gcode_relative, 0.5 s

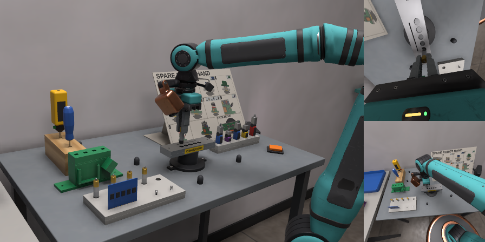R 398 267 136, 0 0 -100, -100 -9 0, 13. Camera -465 864 474, 79 -54 -29, -55 -83 7

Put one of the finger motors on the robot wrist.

G91 G1 X-0.3 Y-0.6 Z-2.6 A0.7 B0.1 C0.0 S0.0
